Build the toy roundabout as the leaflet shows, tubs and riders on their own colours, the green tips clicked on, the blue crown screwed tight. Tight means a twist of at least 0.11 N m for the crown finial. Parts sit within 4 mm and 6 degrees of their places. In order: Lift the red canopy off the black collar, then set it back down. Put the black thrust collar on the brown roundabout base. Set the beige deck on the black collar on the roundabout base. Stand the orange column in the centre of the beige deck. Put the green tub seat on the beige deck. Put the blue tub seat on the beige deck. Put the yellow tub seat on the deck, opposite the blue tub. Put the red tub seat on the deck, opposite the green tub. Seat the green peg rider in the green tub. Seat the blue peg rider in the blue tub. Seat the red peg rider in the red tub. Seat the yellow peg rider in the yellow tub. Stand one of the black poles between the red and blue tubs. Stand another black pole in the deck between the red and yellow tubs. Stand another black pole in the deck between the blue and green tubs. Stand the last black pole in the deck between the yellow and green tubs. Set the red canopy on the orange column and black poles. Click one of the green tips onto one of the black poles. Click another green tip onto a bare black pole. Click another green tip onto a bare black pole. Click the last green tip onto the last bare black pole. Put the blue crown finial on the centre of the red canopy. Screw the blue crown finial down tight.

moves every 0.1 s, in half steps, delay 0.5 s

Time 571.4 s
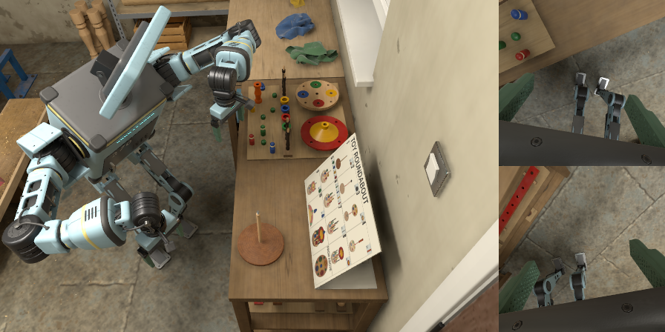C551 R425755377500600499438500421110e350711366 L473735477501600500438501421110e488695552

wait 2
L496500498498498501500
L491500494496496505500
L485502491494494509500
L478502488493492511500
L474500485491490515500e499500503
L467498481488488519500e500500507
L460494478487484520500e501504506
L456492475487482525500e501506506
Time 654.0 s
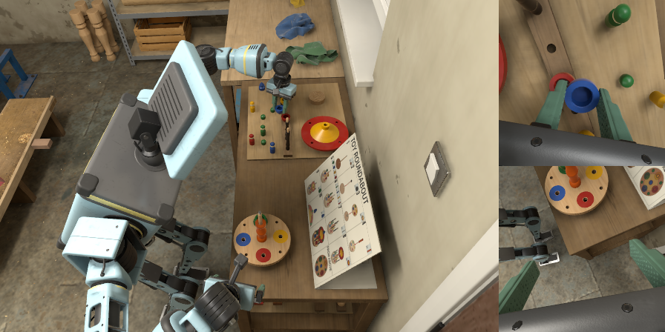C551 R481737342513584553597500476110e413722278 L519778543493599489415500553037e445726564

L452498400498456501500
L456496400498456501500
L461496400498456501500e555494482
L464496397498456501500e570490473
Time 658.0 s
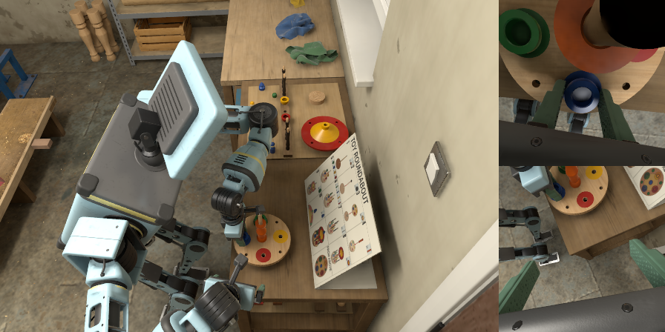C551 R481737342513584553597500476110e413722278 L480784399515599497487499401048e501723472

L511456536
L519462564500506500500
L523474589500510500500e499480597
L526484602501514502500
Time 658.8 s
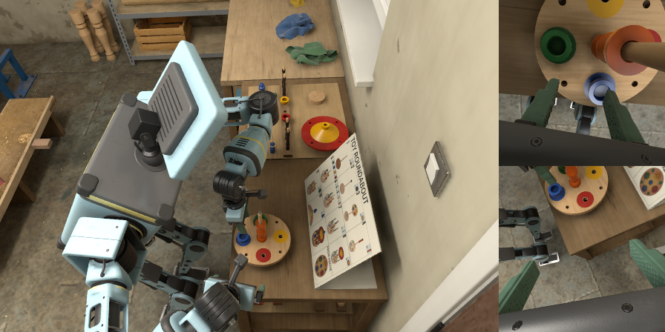C551 R481737342513584553597500476110e413722278 L483774407515599496484499401055e502718482

L528498605502520503500e443504613
L528498605502520503500e435506604
L525498605502520503500e430512596
L525498605504520502500e426510586
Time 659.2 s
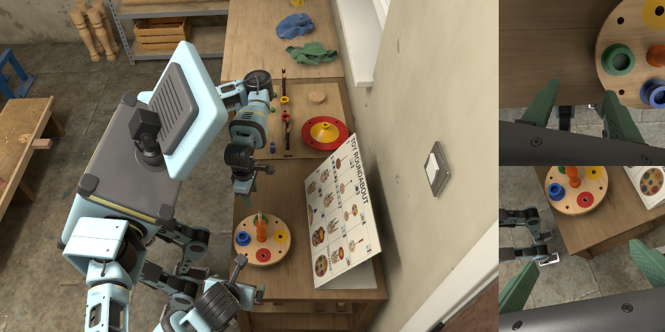C551 R481737342513584553597500476110e413722278 L490772433512599495469499405055e499717508

L526498606504522502500e423508577
L528498605501522502500
L528500605502520503500
L528498605504520502500
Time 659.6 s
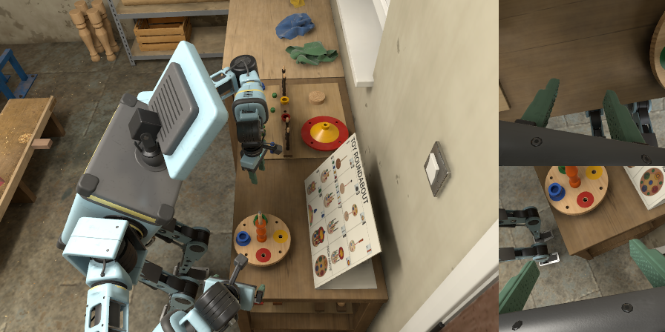C551 R481737342513584553597500476110e413722278 L495771453509599494457499410055e486719534

L528498605503520501500
L526498606503520501500
L526498606504520502500
L528500605504522502500
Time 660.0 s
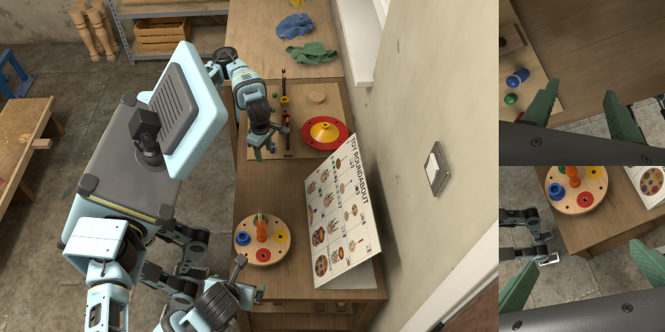C551 R481737342513584553597500476110e413722278 L502771480506600494441499419055e469722552

L528500605503522501500
L529498607503520501500
L529498607503520501500
L528500605504520500500
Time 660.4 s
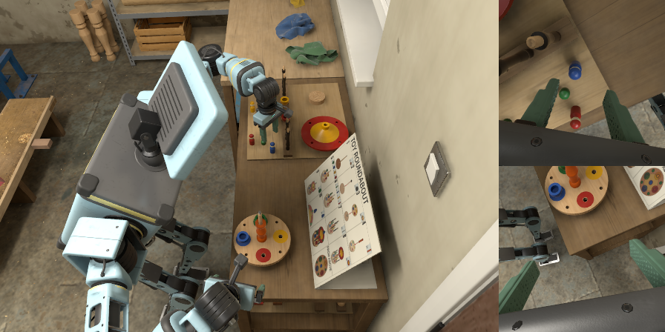C551 R481737342513584553597500476110e413722278 L508770503504600495430499429055e454724561

L528500605504520500500
L528502605504520502500
L530508604504520502500
L529520600504518500500
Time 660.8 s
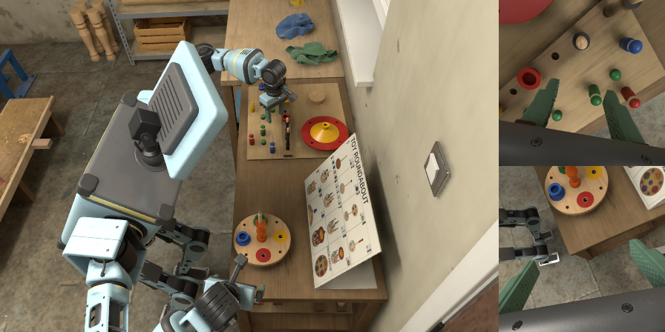C551 R481737342513584553597500476110e413722278 L515770527502600496419499441055e446725564

Re502500499 L528536593503514498500e516498495
L520546570502510499500e517500497
L512546538e512504497
L506536513e507504500
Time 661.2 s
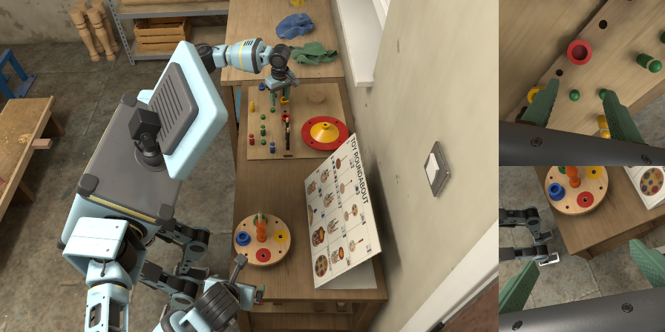C551 R481737342513584553597500476110e413722278 L521771551500600498411499454055e444725565

Re497494499 L504516502
hold
hold
L500502500
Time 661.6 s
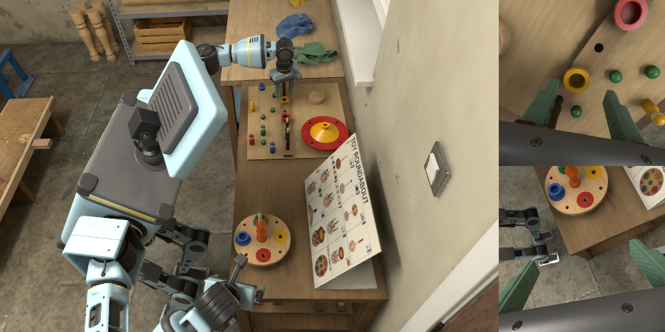C551 R481737342513584552597500475110e413722279 L525779569500600499407499462055e448725564

hold
L500502500
L500518500
L500536500
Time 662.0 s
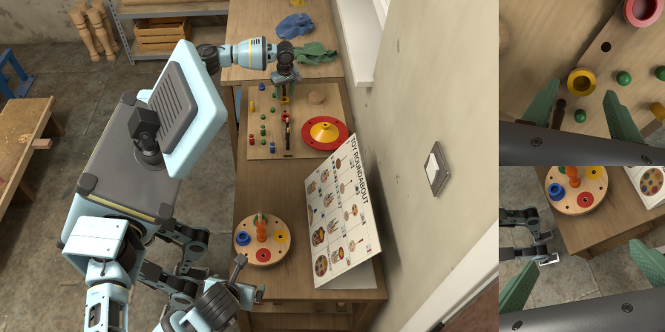C551 R481737342513584553597500476110e413722278 L526782569500600500407500462055e448725563

L500538500
L500528500
L500514500
hold
hold
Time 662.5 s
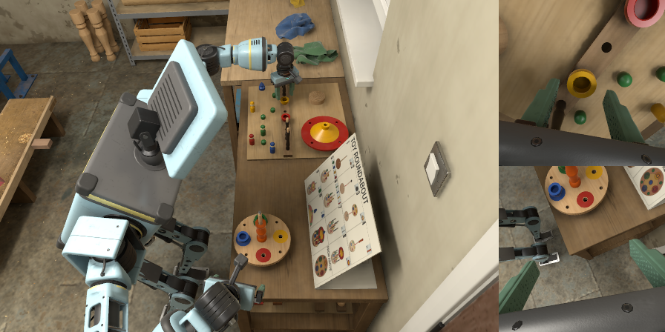C551 R481737342513584553597500476110e413722278 L526784569500600500407500462055e448725563

L500500500500500500460
L500500500500500500460
L500500500500500500460
L500500500500500500463
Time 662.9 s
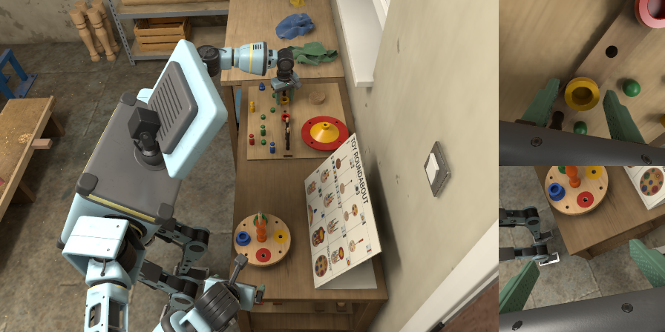C551 R481737342513584552597500476110e413722278 L526790569500600500407500462055e449727563

hold
hold
hold
hold
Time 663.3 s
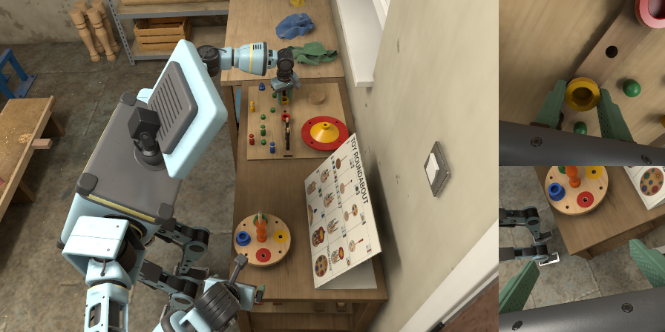C551 R481737342513584553597500476110e413722278 L526790569500600500407500462037e449727563

L500480500
L499460494
L495452473500498500500
L490456450500494500500
L483464423501486502500
L478474405501478502500
L478482396500470500500
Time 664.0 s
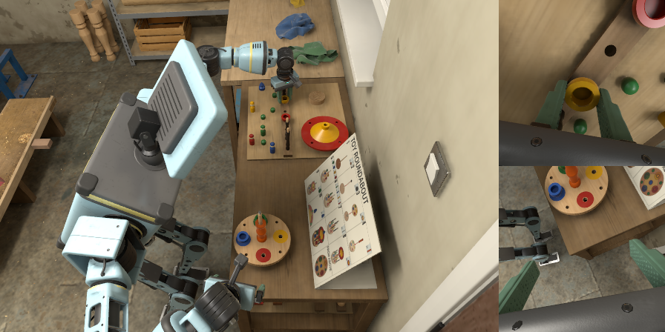C551 R481737342513584552597500476110e413722278 L526787569500600500407500462037e449726563

L476488394498466501500
L475492393498464501500
L475492393498464501500
L475494393498464501500
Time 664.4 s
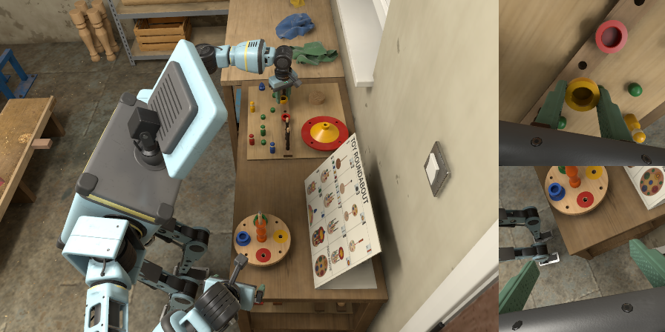C551 R481737342513584552597500476110e413722278 L523778556500600501411501455037e446725564

L475494393498464501500
L476494394498464501500e542494483
L476492394498464501500e548490479
L478492393500464500500
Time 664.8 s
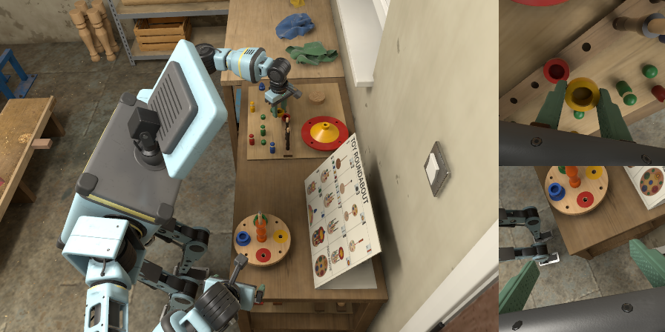C551 R481737342513584552597500476110e413722278 L518775533501600501425501434037e446725564

L476492394501464502500
L476492394498464501500
L478492396498464501500e566488454
L478494396500464500500e569486445
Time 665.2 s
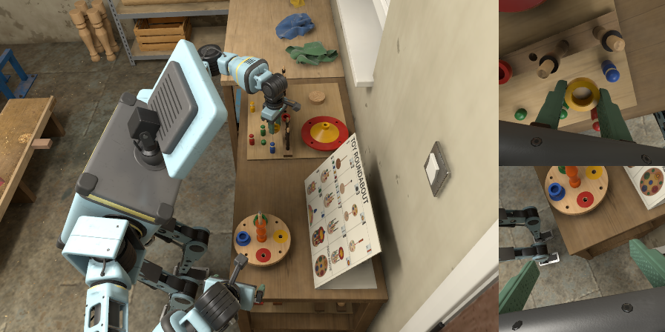C551 R481737342513584552597500476110e413722278 L512774509501600500446500416037e453725562

L478492393500464500500e571486437
L481492394500464500500e570486430
L484492395500464500500e568486420
L490492393500464500500e564484413
